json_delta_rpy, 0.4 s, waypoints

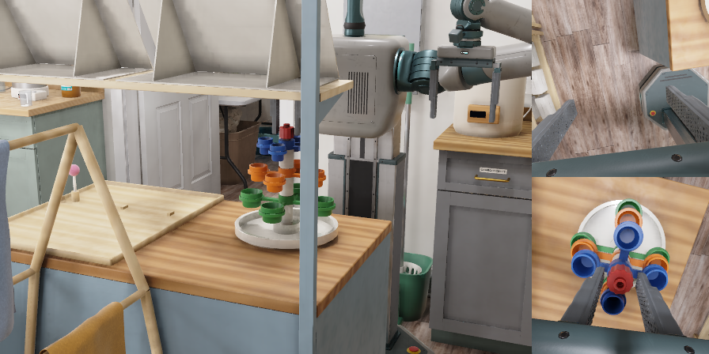R 602 15 269, 0 -1 -100, -8 100 -1, 46. L 427 401 303, 0 0 -100, 0 -100 0, 128. Base. Camera 2226 708 618, -88 -41 -26, -42 91 0

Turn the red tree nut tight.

{"right": {"position": {"x": -0.5, "y": 0.1, "z": -0.8}, "rotation": {"roll": 0.0, "pitch": 0.0, "yaw": -0.1}, "grip": 0.01}, "left": {"position": {"x": 0.0, "y": -0.2, "z": 0.1}, "rotation": {"roll": 0.1, "pitch": 0.0, "yaw": 0.0}}, "base": {"forward": 0.1, "left": -0.6, "turn_left": 0.0}}
